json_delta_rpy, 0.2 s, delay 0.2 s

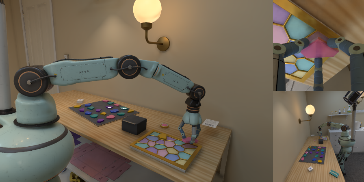R 499 -485 58, 0 0 -100, 5 -100 0, 41, tips 0 -29 146, 24 14 146, -25 14 146. Base. Camera -320 -722 493, 79 57 -23, 59 -81 2

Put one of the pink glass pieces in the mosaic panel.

{"arm": {"position": {"x": 0.2, "y": -0.4, "z": -10.2}, "rotation": {"roll": 0.7, "pitch": -1.4, "yaw": 0.0}, "grip": 0.18}}
